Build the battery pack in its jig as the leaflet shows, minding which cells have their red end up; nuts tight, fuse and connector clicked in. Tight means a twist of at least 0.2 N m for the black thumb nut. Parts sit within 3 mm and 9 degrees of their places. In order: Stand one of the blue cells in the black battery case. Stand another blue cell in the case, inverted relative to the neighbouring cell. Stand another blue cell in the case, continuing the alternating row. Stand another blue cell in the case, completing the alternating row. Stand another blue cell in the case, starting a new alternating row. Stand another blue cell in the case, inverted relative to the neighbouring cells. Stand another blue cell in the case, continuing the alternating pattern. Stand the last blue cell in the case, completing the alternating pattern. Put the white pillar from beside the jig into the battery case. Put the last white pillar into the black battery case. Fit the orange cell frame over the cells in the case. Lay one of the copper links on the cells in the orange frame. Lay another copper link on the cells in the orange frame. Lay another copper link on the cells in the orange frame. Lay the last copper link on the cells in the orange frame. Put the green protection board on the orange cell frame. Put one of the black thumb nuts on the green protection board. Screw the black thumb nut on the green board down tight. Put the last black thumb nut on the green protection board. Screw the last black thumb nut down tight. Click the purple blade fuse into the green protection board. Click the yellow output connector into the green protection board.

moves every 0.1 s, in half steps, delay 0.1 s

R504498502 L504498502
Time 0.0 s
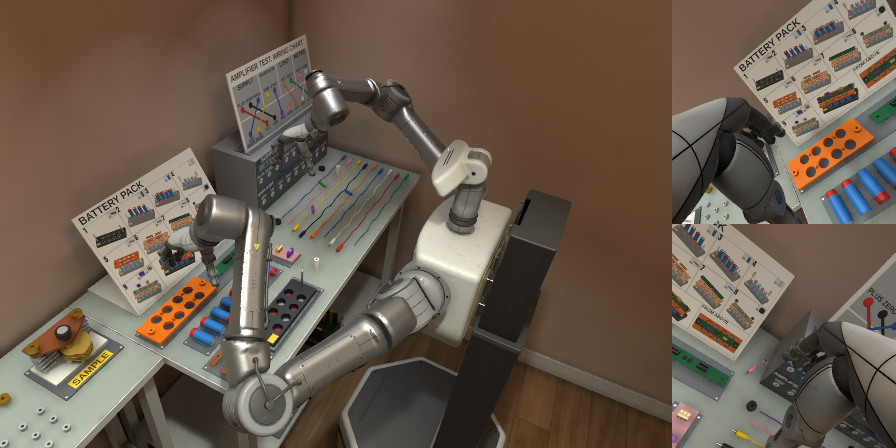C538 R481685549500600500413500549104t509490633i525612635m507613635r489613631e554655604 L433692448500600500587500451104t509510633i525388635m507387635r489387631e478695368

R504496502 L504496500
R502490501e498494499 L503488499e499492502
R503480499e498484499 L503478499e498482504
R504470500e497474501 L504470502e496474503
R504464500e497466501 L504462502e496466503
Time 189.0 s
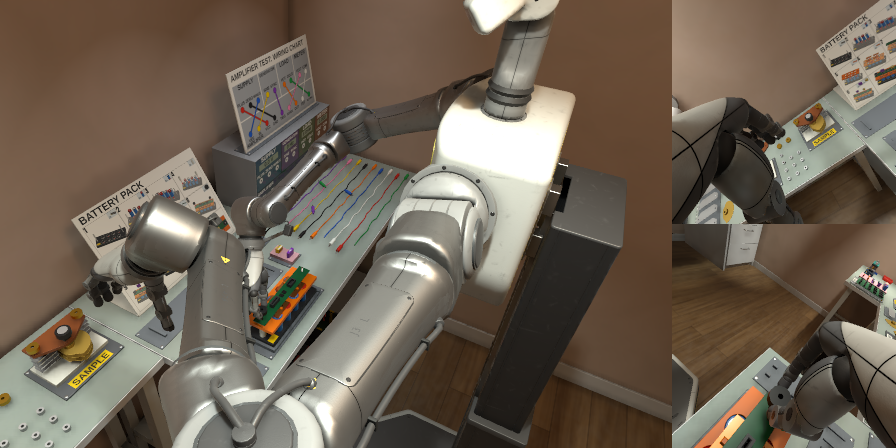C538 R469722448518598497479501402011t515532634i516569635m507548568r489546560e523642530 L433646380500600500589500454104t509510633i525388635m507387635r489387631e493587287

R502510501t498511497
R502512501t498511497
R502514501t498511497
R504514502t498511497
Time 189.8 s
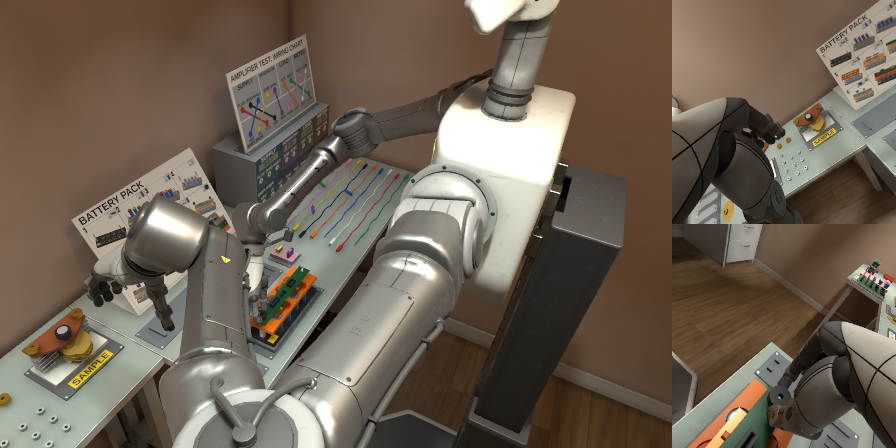C538 R468727448517599497479501402010t515532634i516569635m507548568r489546560e523645528 L433646380500600500589500454104t509510633i525388635m507387635r489387631e493587287

R502500501500514500500t497511497
R503502504500550500500t497511497
R505502504500580500500t497511497i502489497
R507500503499590502500t498512497
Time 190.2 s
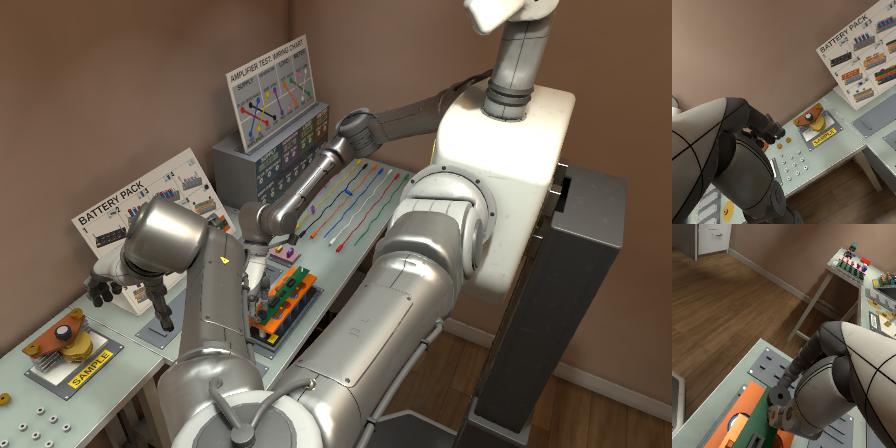C538 R468727448517598494457502410011t515532634i517569635m507548568r489546560e527646531 L433647380500600500589500454104t509510633i525388635m507387635r489387631e493587287

R505500503499594502500t498512497
R505500503499596502500t497511497
R506500501499596502500t497511497
R506500501501596503500t497511497
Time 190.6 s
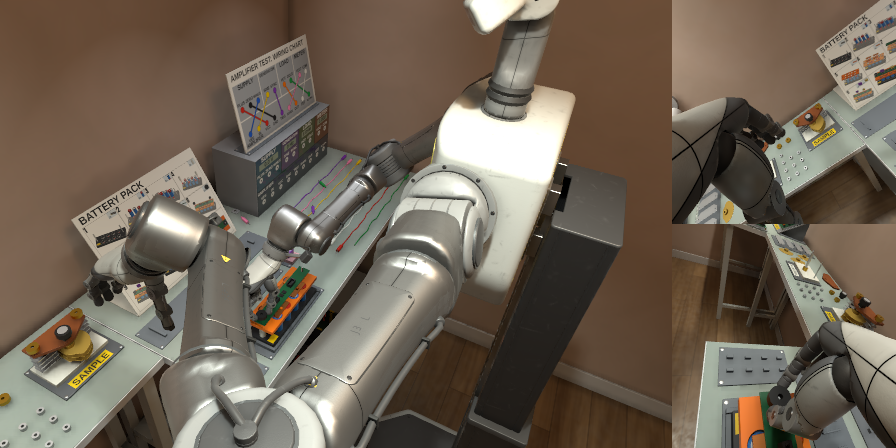C538 R468727448509598484410502456011t515532634i517569635m507548568r489546560e548666530 L433646380500600500589500454104t509510633i525388635m507387635r489387631e493587287

R506500501501596503500t497511497
R508500502501596503500t497512497
R506500501502596501500t497511497
R506500501504596502500t497511497e521538366
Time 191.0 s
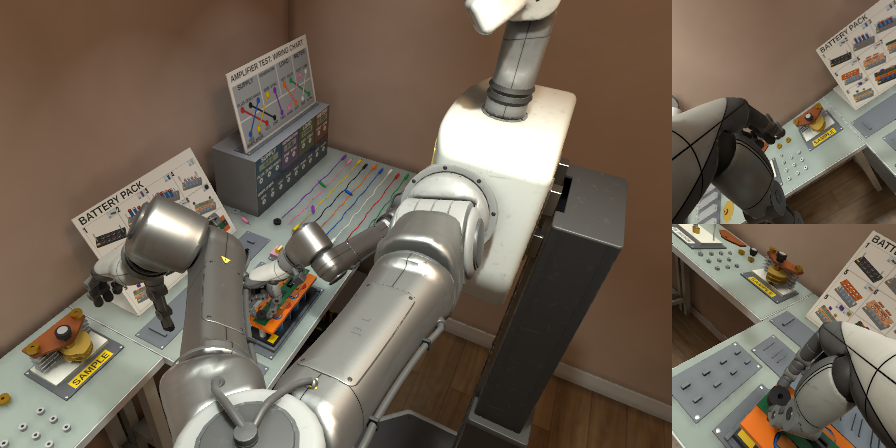C538 R469727448498598481401501515011t515532634i517569635m507548568r489546560e565686507 L433646380500600500589500454104t509510633i525388635m507387635r489387631e493587287

R507500499504596502500t497511497
R507500499502594501500t497511497e481504388
R507500499502580501500t497511497e460492432
R504500500503546499500t497511497
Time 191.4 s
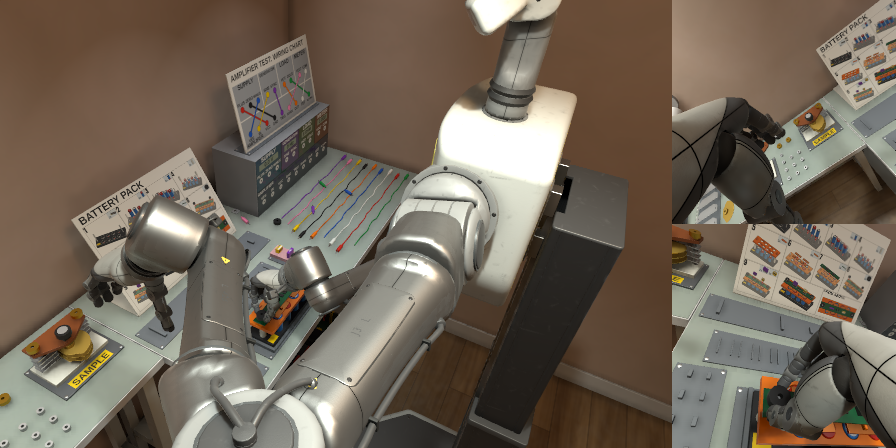C538 R469727448487598487433501574010t515532634i517569635m507548568r489546560e568691481 L433646380500600500589500454104t509510633i525388635m507387635r489387631e493587287

Rt497511497
Rt497511497
Rt497511497
R502498501503500499500t499507498i501493498e489496504
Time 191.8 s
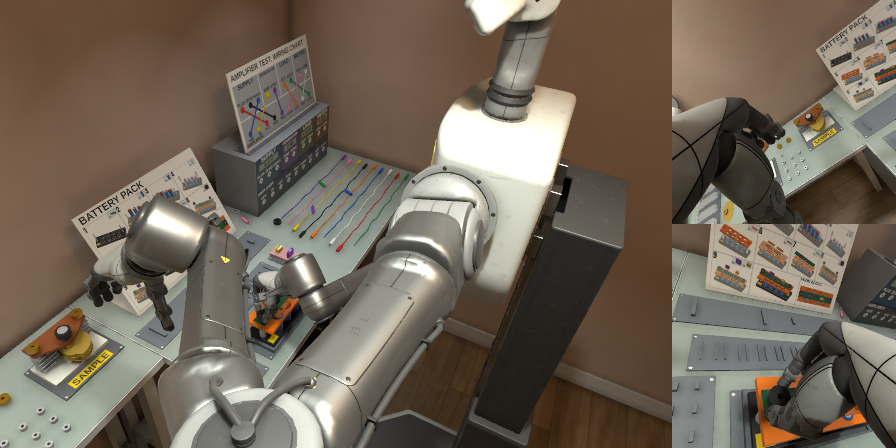C538 R469727448485598490449501586010t515532634i517569635m507548568r489546560e564690477 L433646380500600500589500454104t509510633i525388635m507387635r489387631e493587287

R500498500505496494500t500501500i500499500e478492509
R498498499508492488500t500499500i500501500e466488515
R498498499510484485500
R498498499511478486500t500499500i500501500
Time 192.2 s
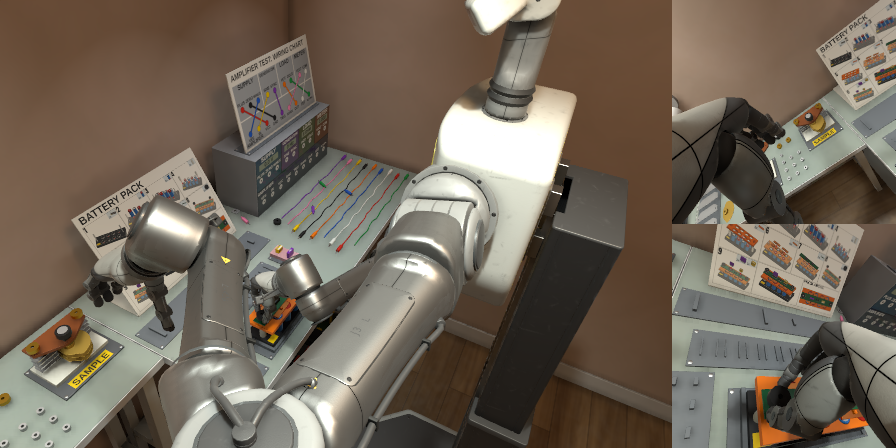C538 R469727448490599494447500585012t515531634i517570636m507548568r489546560e560689479 L433646380500600500589500454104t509510633i525388635m507387635r489387631e493587287

R500498500511472487500t500499500
R503496499507462490500t499496500i500504500
R503496499503446495500t499494500i500506500m500499505r500498504
R502496501500428500500m500499506r500499506
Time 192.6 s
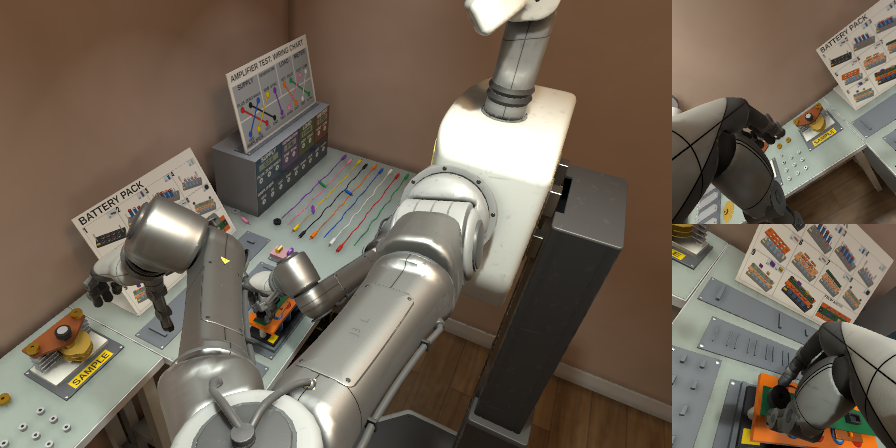C538 R469727448500600500430500572015t515528634i517572636m507548568r489546560e557688483 L433646380500600500589500454104t509510633i525388635m507387635r489387631e493587287

R504496502499408502500t500498500m500500506r500499506e500478618
R504496502497392501500i499501500m500500507r500499506
R504498502498386499500r500499505e474438641
R502496501498386499500m499500504
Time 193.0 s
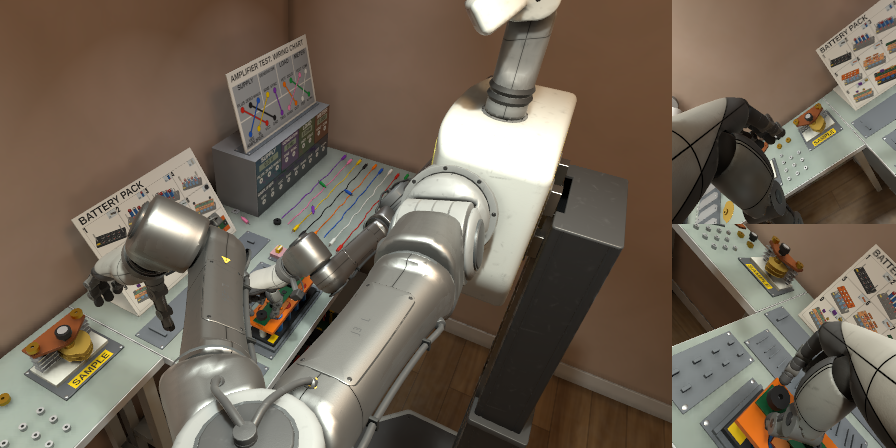C538 R469727448500600502400500505022t514524634i516577636m507547577r489544569e557683506 L433646380500600500589500454104t509510633i525388635m507387635r489387631e493587287

R503496499496386498500e432394621
R503496499496386498500m500500501r500500501
R503494499496386498500
R504494502495394497500
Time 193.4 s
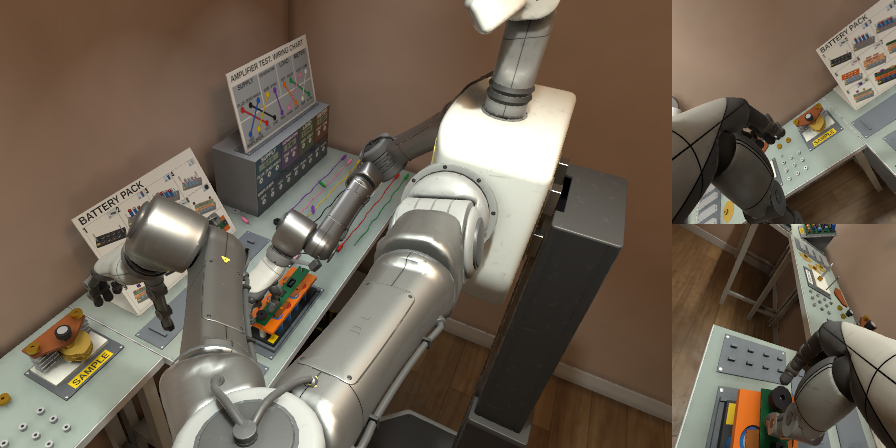C538 R469727447499600503429501429022t514524634i516577636m507547580r489544571e543663530 L433646380500600500589500454104t509510633i525388635m507387635r489387631e493587287

R500494504495414497500
R499494506497430496500e385356466
R499494506501436498500e416406453
R502494501501428498500e460486454
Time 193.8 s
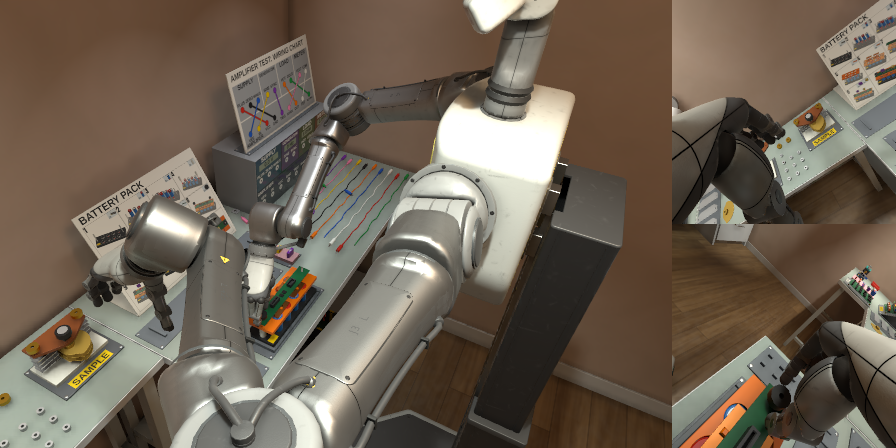C538 R469727448499600501478501403022t514524634i516577636m507547580r489544571e518631532 L432647380500600500589500454104t509510633i525388635m507387635r489387631e493587287

R504496497499418497500
R506496496497406496500
R504496497499396497500
R504498495501390498500e452514388
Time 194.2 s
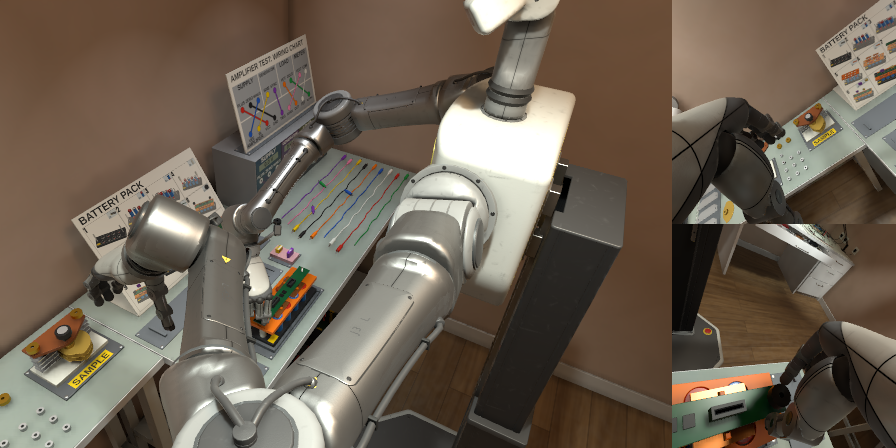C538 R469726448498600501535501406022t514524634i516577636m507547580r489544571e512632522 L433646380500600500589500454104t509510633i525388635m507387635r489387631e493587287

R504498495502386496500
R504498497504386497500e460498376
R504498497503386499500
R504498500503394499500e491520409
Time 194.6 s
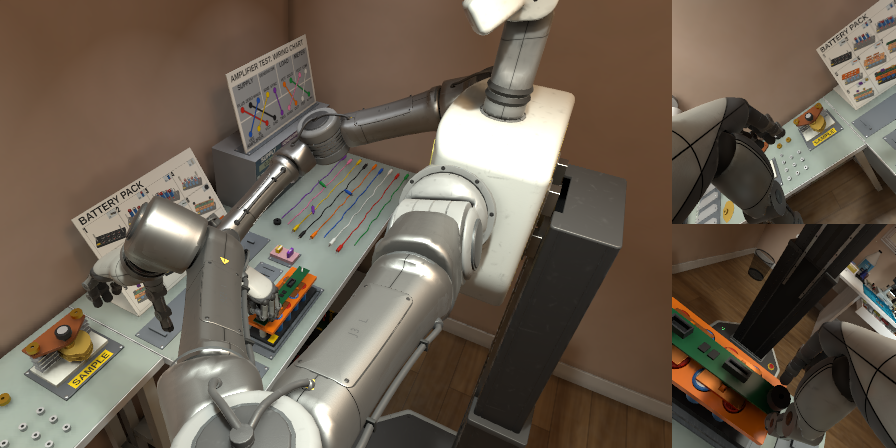C538 R469727448499600499596500471022t514524634i516577636m507547580r489544571e503633501 L432647380500600500589500454104t509510633i525388635m507387635r489387631e493587287

R504498500503414499500e505532436
R504500500503442499500
R504500500502472501500
hold
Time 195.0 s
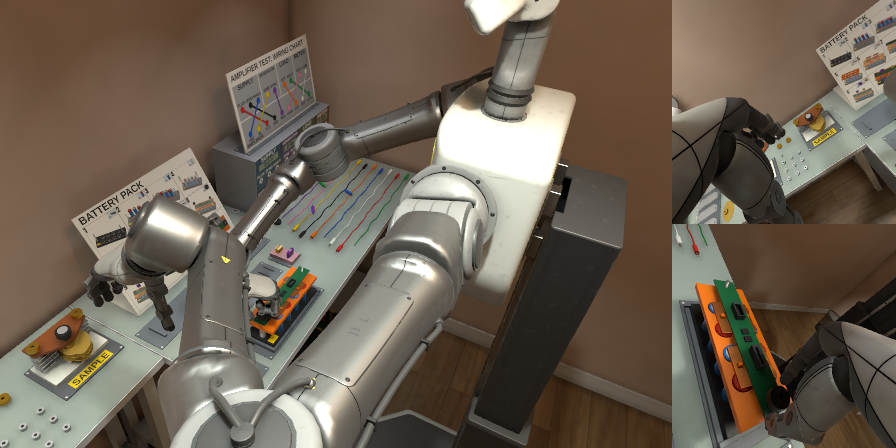C538 R469727448501600499597500525022t514524634i516577636m507547580r489544571e503637488 L433646380500600500589500454104t509510633i525388635m507387635r489387631e493587287

R503498499502498501500
hold
hold
Rt500503500i500496500
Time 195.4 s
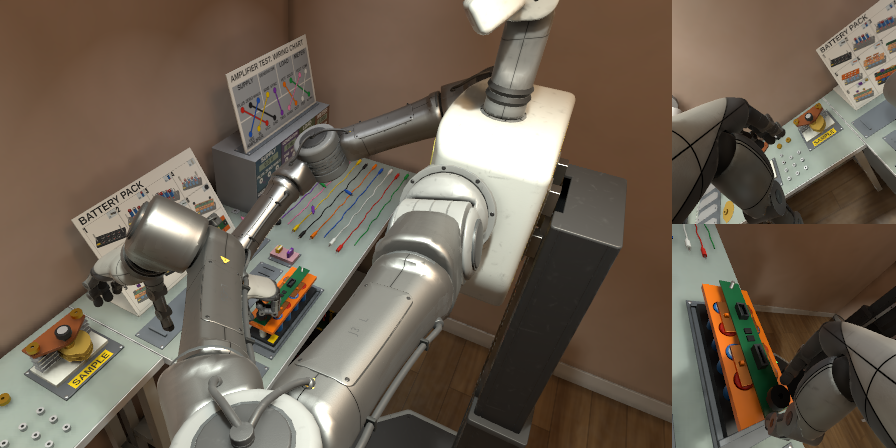C538 R469727448500600500596500527022t514524634i516577636m507547580r489544571e503636487 L433646380500600500589500454104t509510633i525388635m507387635r489387631e493587287

Rt501505500i500494500
Rt501505500i500494500
R504498502t501505500i500494500
Rt500504500i500494500
Rt500499500i501494500
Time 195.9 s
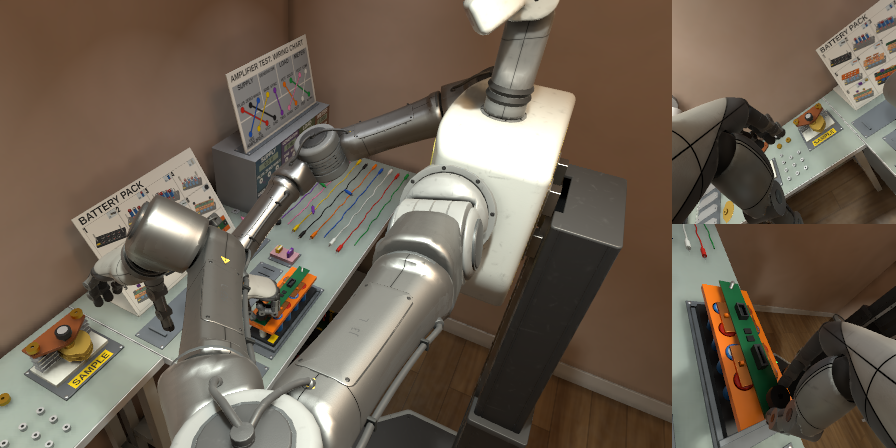C538 R469727448500600500596500527013t515529634i516571636m507547580r489544571e503636487 L433646380500600500589500454104t509510633i525388635m507387635r489387631e493587287

Rt500505499i501494498
Rt501512497i502488496m500500497r500500497
Rt502519495i503483494
Rt501518495m500500496r500500497
R504496502500510500500t501518495i502483494m500500497r500500497
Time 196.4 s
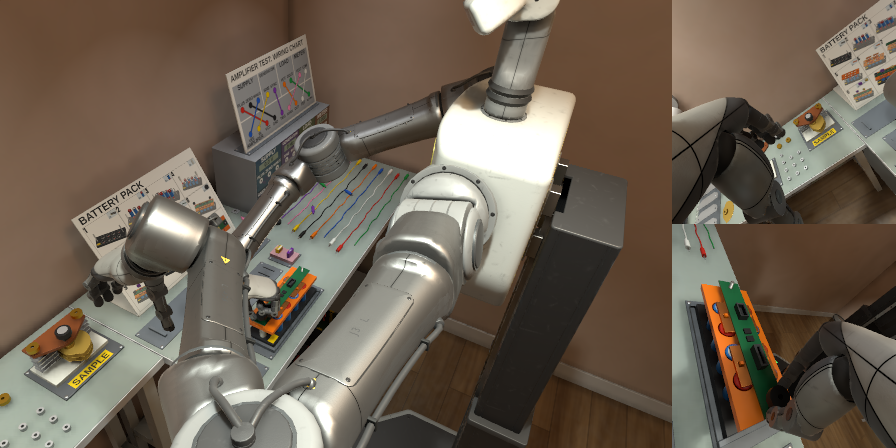C538 R469727448500600500596500527011t515531634i517568636m507547578r489544569e503637487 L433646380500600500589500454104t509510633i525388635m507387635r489387631e493587287

R504496502500536500500t502517495m500500497r500500497
R502498501499564502500t501518495m500500497r500500497
R502498501499588502500t501516495i502485495m500500497r500501497
R504498502499602502500t502516495i503484495m500500497r500501497e523514576
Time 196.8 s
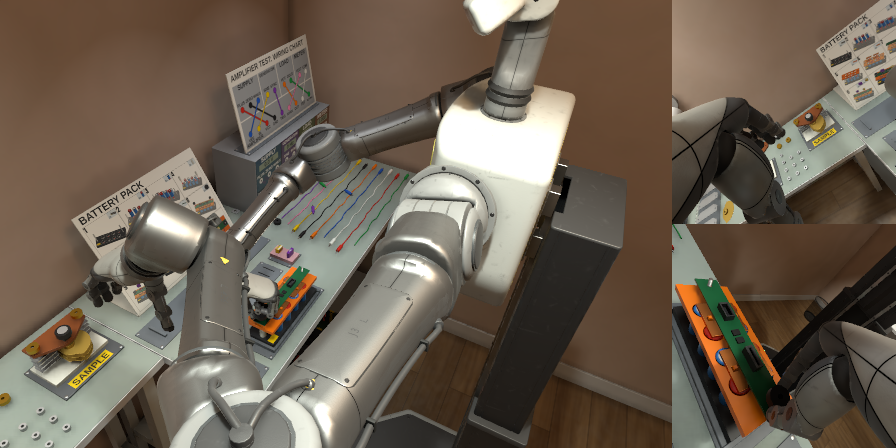C538 R469727448500600501600500509010t515531634i516568635m507547574r489544566e504638491 L433647380500600500589500454104t509510633i525388635m507387635r489387631e493587287

R504498502497610501500t502518495i503483495m500500497r500501497
R503498504497612501500t502518495m500500497
R503498504498612499500t501517495m500501497r500501498e554520600
R503498504497610501500t501517495i502483494
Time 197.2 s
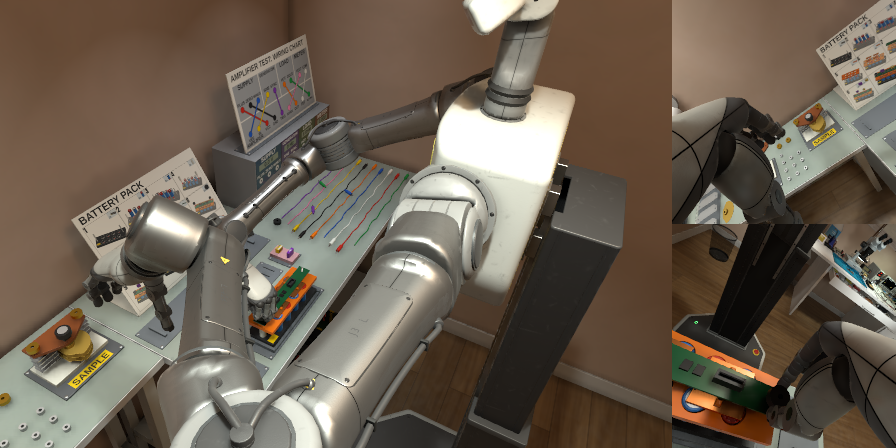C538 R469727448499600501573501431010t515531634i517568636m507547570r489545562e511642510 L433647380500600500589500454104t509510633i525388635m507387635r489387631e493587287

R503498504499610502500t501517495r500501499
R505498503499610502500t502517495
R506498501498608504500t502517495
R507498499496606503500t502517495e603588526
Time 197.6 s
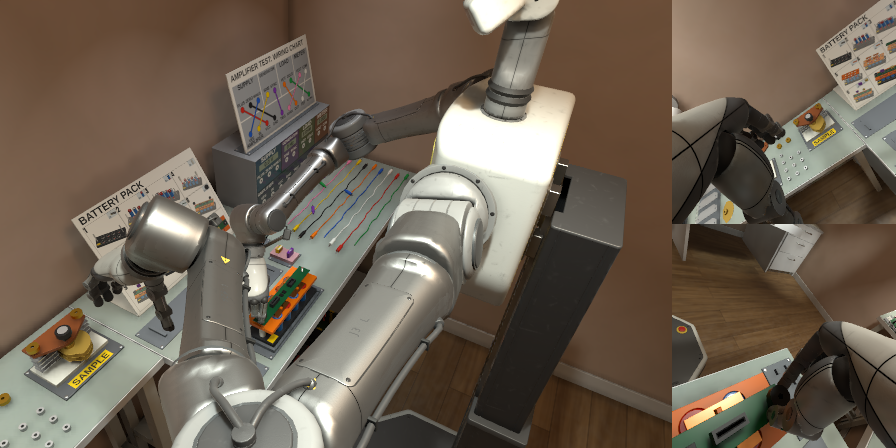C538 R468727448501600502501502400010t515532634i516568635m507548568r489546560e524646529 L433646380500600500589500454104t509510633i525388635m507387635r489387631e493587287

R506498496496608503500t502517495
R505498498500610504500t502517495
R505498498500612504500t502517495
R504498497500612504500t502517495
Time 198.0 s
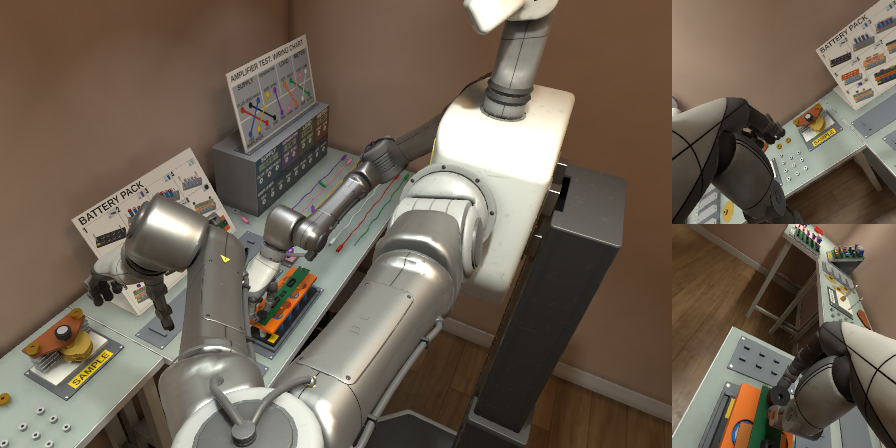C538 R469727448501600500430501428010t515531634i516568635m507548568r489546560e547667528 L433646380500600500589500454104t509510633i525388635m507387635r489387631e493587287

R504498497503612504500t502517495
R504498497504612502500t502517495
R504498497504612502500t502517495e527546349
R504498497504612502500t502517495e501522356
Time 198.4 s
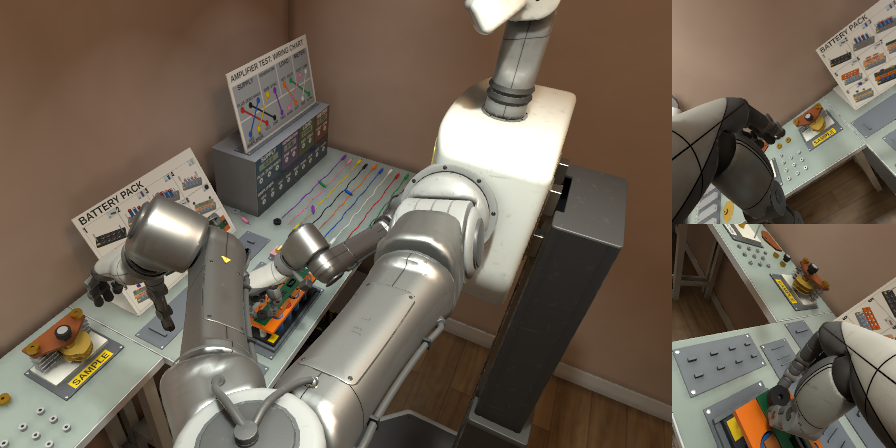C538 R469727448501600499400501502010t515531634i516568635m507548568r489546560e564688500 L433646380500600500589500454104t509510633i525388635m507387635r489387631e493587287

R504498497502612501500t502517495e466500392
R504496497502602501500t502517495e436482435
R501496498504578500500t501517495e432476467
R501496498504550500500t501516495e447478481
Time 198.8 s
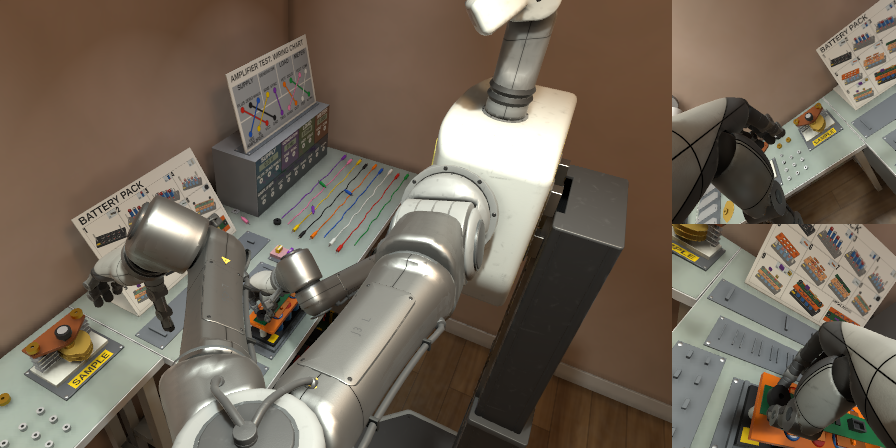C538 R469727448500600499431501572010t516532634i516568635m507548568r489546560e560689479 L433646380500600500589500454104t509510633i525388635m507387635r489387631e493587287

R501496498503524499500t501517495
R503496499500508500500t501517495
Rt501516496
R503496499500500500500t501514496i503485495
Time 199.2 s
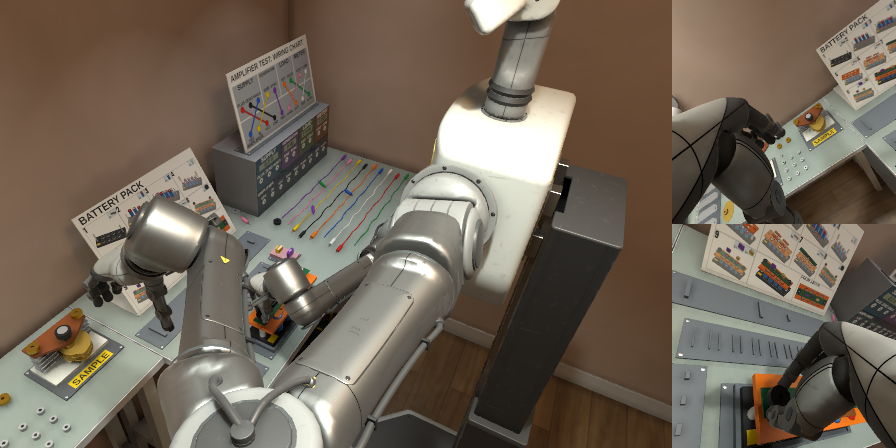C538 R469727448500600500450500586010t515532634i516568635m507548568r489546560e554686476 L433646380500600500589500454104t509510633i525388635m507387635r489387631e493586287

Rt500508498i501491498
R503496499500496500500t500502500i500498500e489496513
R503496499500488500500t500499500i499500500e484494532
R503498499500468500500i500500499e488492556
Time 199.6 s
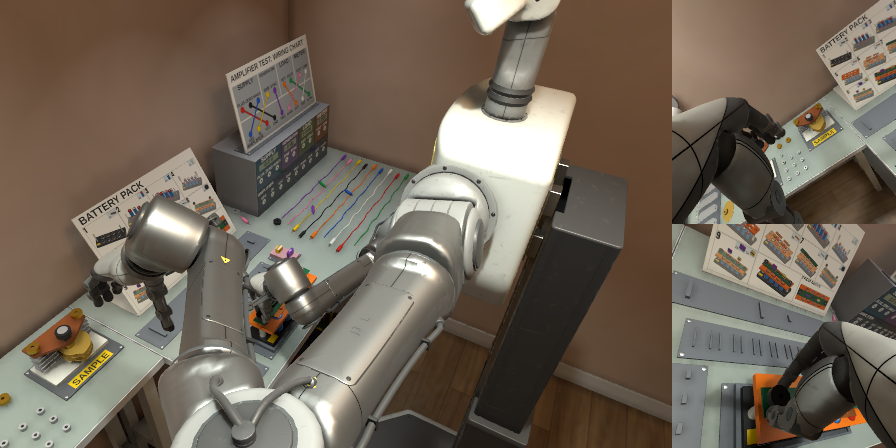C538 R469727448500600500449500586011t515531634i516569636m507548568r489546560e553686477 L433646380500600500589500454104t509510633i525388635m507387635r489387631e493587287

R502498501500444500500
R504496502500418500500t500499500i500499500e504486606
R504496500498400499500t499496500i500502500
R504498502498390499500t499493500i500507500m500499505r500498504
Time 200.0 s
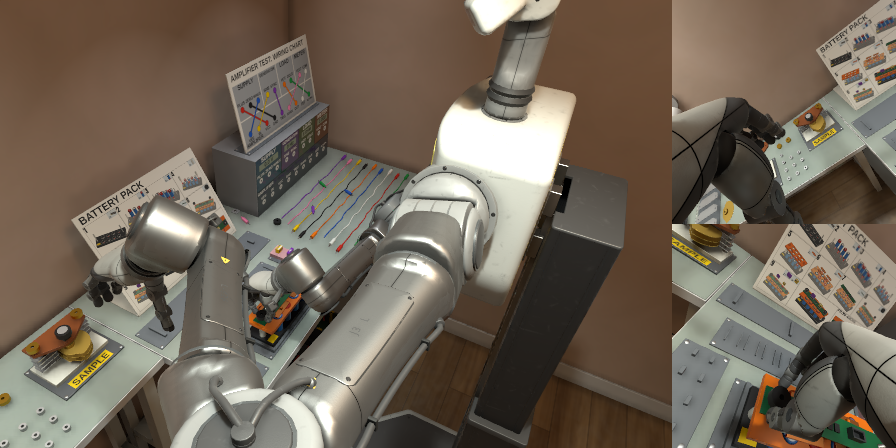C538 R469727448500600501415499552014t515530634i516571636m507548568r489546560e552684494 L433646380500600500589500454104t509510633i525388635m507387635r489387631e493586287

R504496502498388499500t499495500r500497507
R504496502498388499500m500500506r500497507
R502496501496390498500i500501500m499500507r500499506
R502496501496390498500r500500504e428384598
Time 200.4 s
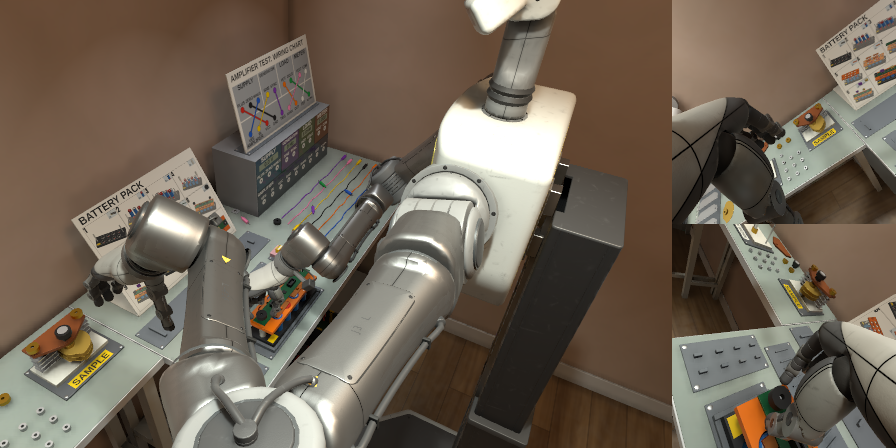C538 R469727447500600502403501474022t514524634i516578636m507547574r489543568e550674520 L433646380500600500589500454104t509510633i525388635m507387635r489387631e493587287

R502496501496390498500m500500502
R502494501496394498500i500499500m500500502
R502494501496404498500r500500501e359312502
R499494506496430498500m500500502
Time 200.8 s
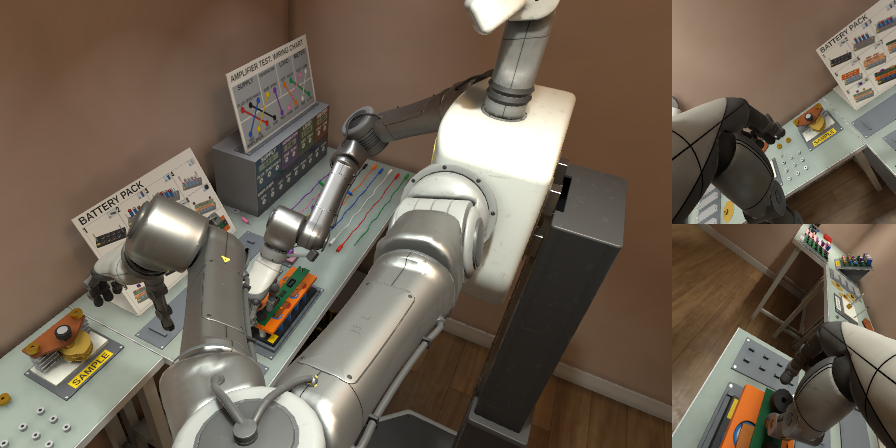C538 R469727447499600502450501413022t514524634i516578636m507547579r489543571e531647535 L433646380500600500589500454104t509510633i525388635m507387635r489387631e493587287

R498494508498456499500
R501496503499468497500e422392440
R500496504501472498500
R501496503500474500500
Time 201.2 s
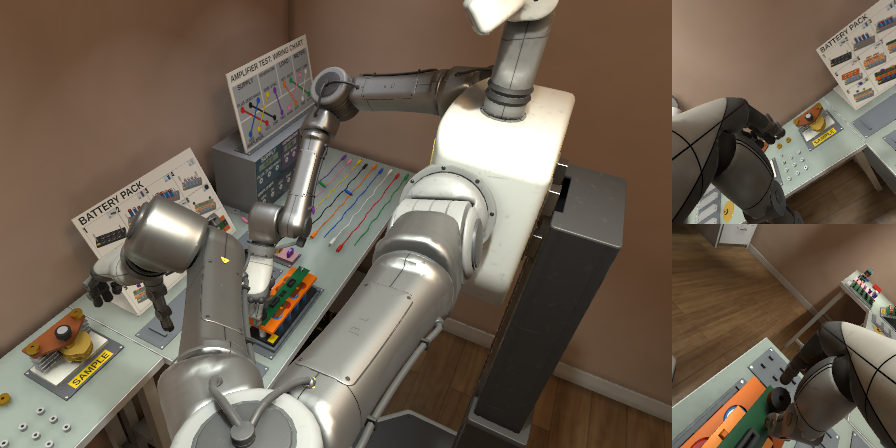C538 R469727448500600500481500402022t514524634i516578636m507547580r489543571e510619528 L433646380500600500589500454104t509510633i525388635m507387635r489387631e493587287

R504496497500472500500
R507498499501470498500
R506498501501458498500
R504498502502428501500
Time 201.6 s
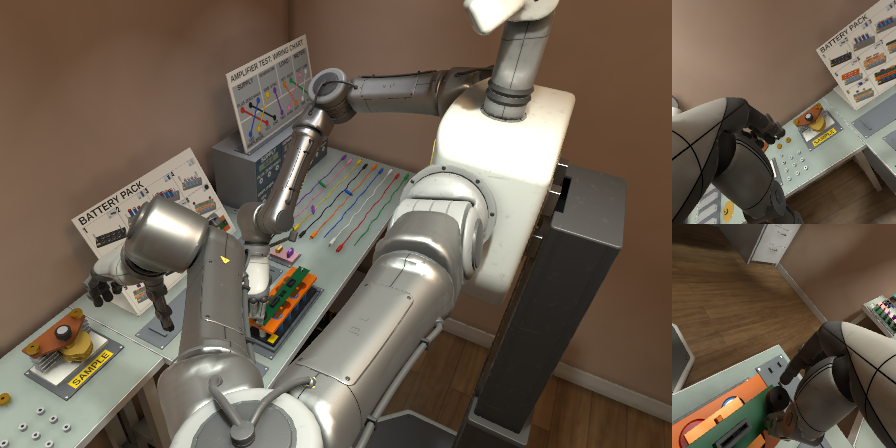C538 R469726448500600500499500400022t514524634i516578636m507547580r489543571e509619525 L433646380500600500589500454104t509510633i525388635m507387635r489387631e493587287

R503500499500402500500e487554436
R502498496501390498500
R502498496501388498500e461520388
R503500499503388499500
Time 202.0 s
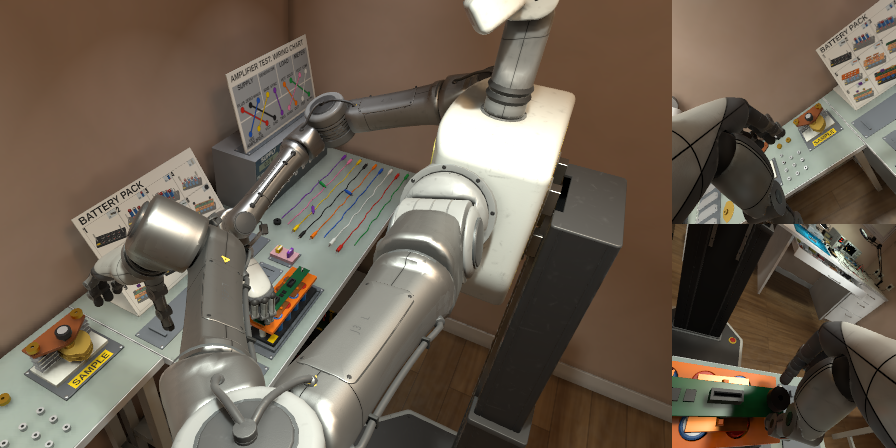C538 R469726448499600499567500426022t514524634i516578636m507547580r489543571e507630514 L433647380500600500589500454104t509510633i525388635m507387635r489387631e493587287

R502500501503388499500e471504381
R504500502503390499500e485518395
R502498501504400502500e502536423
R502500501504424502500e513540451
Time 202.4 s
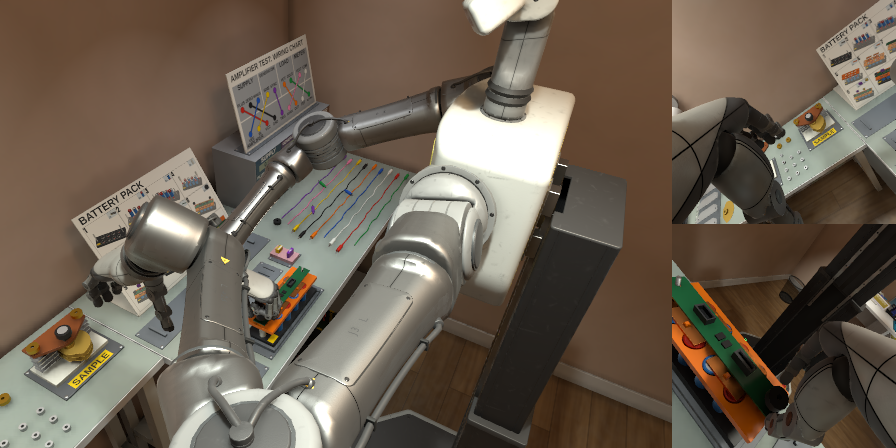C538 R469727448501600498600499496022t514524634i516578636m507547580r489543571e501632493 L433647380500600500589500454104t509510633i525388635m507387635r489387631e493586287

R503500504504452502500
R503500504504478502500
R499498502503492504500
hold
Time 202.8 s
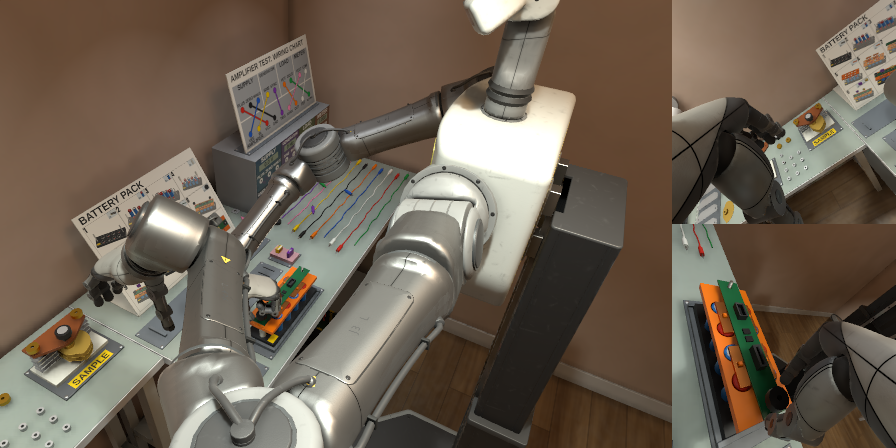C538 R469727448501600499597499526022t514524634i516578636m507547580r489543571e503637488 L433646380500600500589500454104t509510633i525388635m507387635r489387631e493586287

R502498501
Rt501503500i500496500
Rt501505500i500494500
Rt501505500i500494500
Rt501504500i500494500
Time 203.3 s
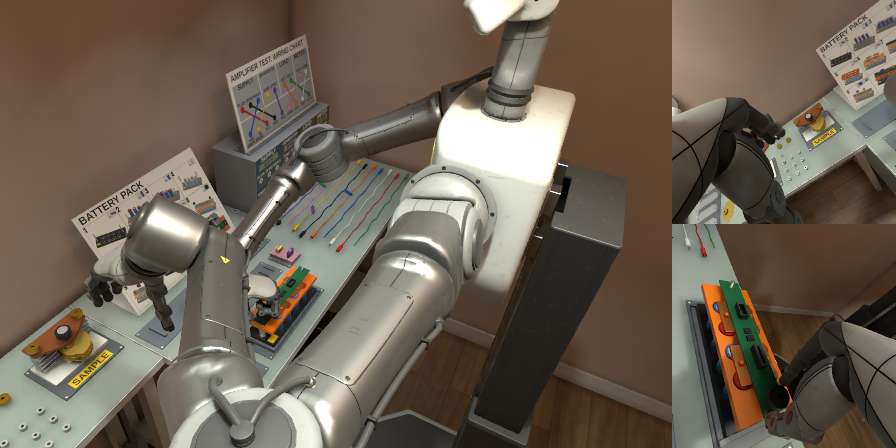C538 R469727448500600500596500527018t515526634i516574636m507547580r489543571e503637488 L433646380500600500589500454104t509510633i525388635m507387635r489387631e493586287

Rt500504500i500494500
Rt500504500i500494500
Rt500499500i500497499
Rt500505498i501492497m500500499r500500499
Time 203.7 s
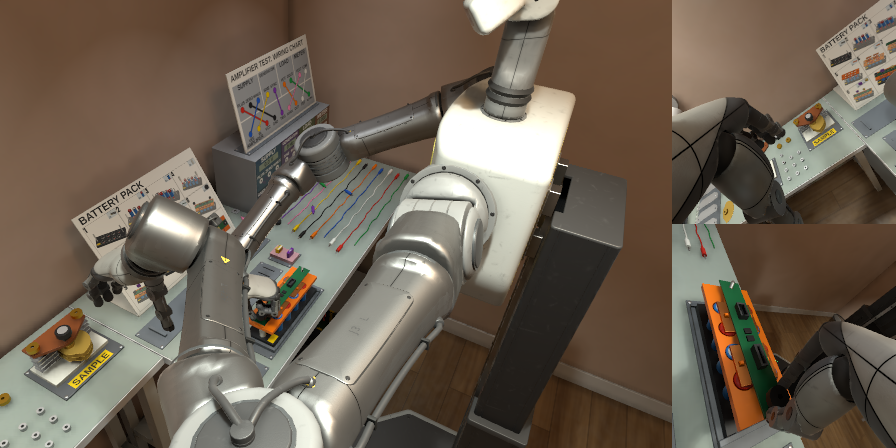C538 R469727448500600500596500526012t515530634i516569636m507547580r489543571e503637488 L433646380500600500589500454104t509510633i525388635m507387635r489387631e493586287

Rt501512496i502486495m500500497r500500497
Rt501518495i503482494m500500496
Rt501517495r500500497
Rt501516496m500500497r500500497e486474484
R504498500t501516496m500500497r500500497e476450477
Rt501516496m500500497r500500497e474444467
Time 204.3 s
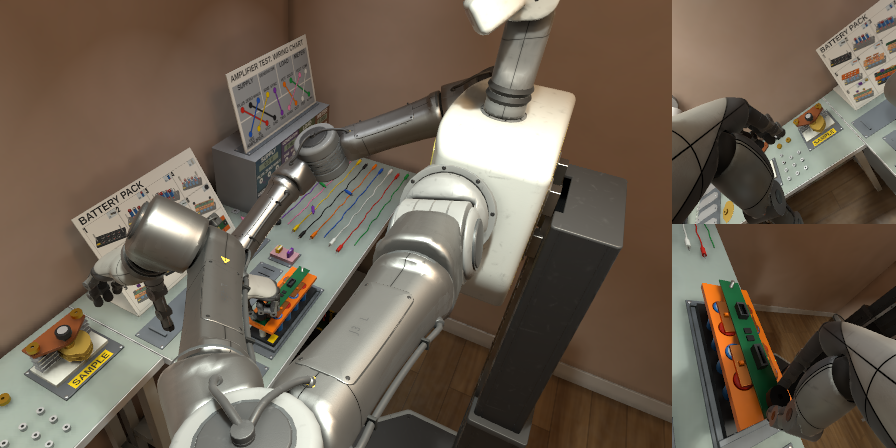C538 R469727448500600500596500527009t515532634i517567635m507547576r489543567e502635487 L433646380500600500589500454104t509510633i525388635m507387635r489387631e493586287

Rt501516495m500500497r500501497e478448463
R502498501500518500500t501516495m500500497r500501497
R502498501500544500500t501516495m500500497r500501497e507520521
R502498501498572499500t501516495m500500497r500501498e524552561
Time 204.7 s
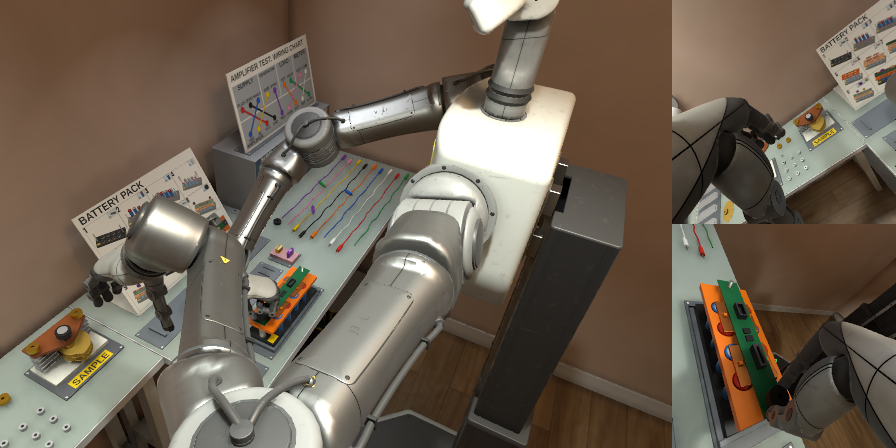C538 R469727448500600500597500525010t515532634i517567635m507547572r489544563e498624483 L433646380500600500589500454104t509510633i525388635m507387635r489387631e493586287

R503498504498594499500t501516495m500501497r500501499
R503498504499606502500t501516495r500502499
R504498502499610502500t501516495
R504498502499610502500t501516495e534504603
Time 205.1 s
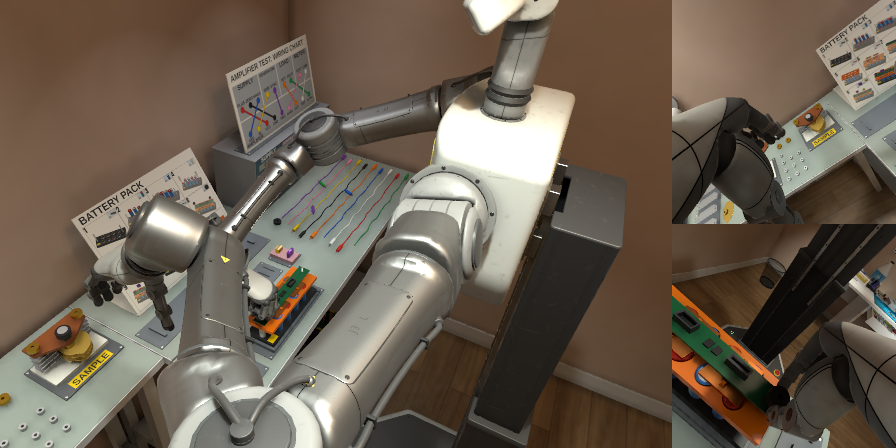C538 R469727448500600500595500469010t515531634i517567635m507548568r489545561e502631499 L433646380500600500589500454104t509510633i525388635m507387635r489387631e493586287

R504498502497610501500t501516496
R504498502497606501500t501516496e536482591
R505498504499598502500t501516495
R505500504499586502500t501517495e507454546
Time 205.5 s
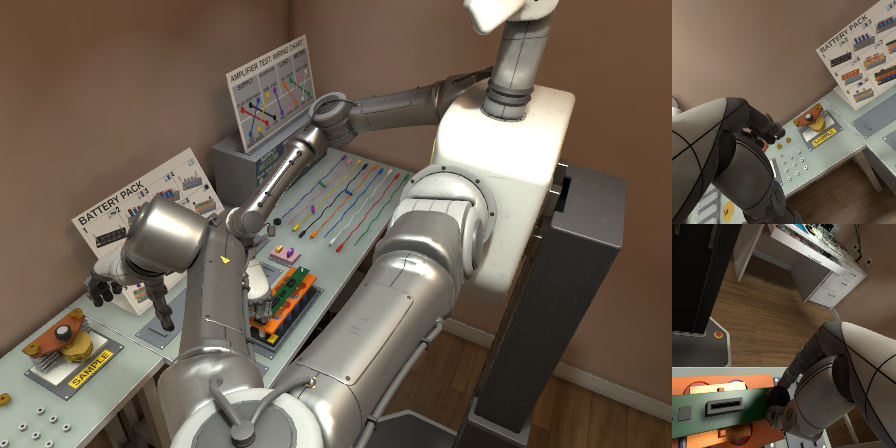C538 R468727448500600501544501410010t515531634i517567635m507548568r489547560e510630520 L433646380500600500589500454104t509510633i525388635m507387635r489387631e493587287

R504498502496566503500t501516495
R504498502498548504500t501516495e487452505
R509498500497540501500t501516495
R510498498497536501500t501516495
